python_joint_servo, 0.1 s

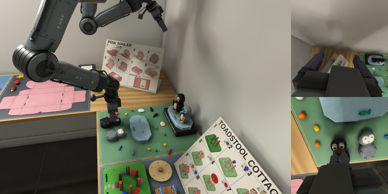R joints -35 24 -39 99 11 -57 28, 78 -160 825, 0 0 -100, 12 -99 0, 12. L joints -18 0 0 139 4 -87 -4, 409 251 1179, 56 0 -83, 0 -100 0, 94. Torso joints 683. Base. Camera 108 -920 1514, 15 79 -59, 99 -15 5
right.servo_j([-0.615, 0.416, -0.674, 1.732, 0.191, -1.002, 0.487])
right.gripper.move(0.012)
left.servo_j([-0.307, -0.005, 0.002, 2.420, 0.068, -1.517, -0.072])
left.gripper.move(0.094)
torso.move(0.683)
base.move(0.000, 0.000, 0.000)

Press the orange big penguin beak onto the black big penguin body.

right.servo_j([-0.615, 0.414, -0.671, 1.728, 0.187, -1.001, 0.488])
right.gripper.move(0.000)
left.servo_j([-0.304, -0.006, 0.002, 2.422, 0.068, -1.521, -0.073])
torso.move(0.682)
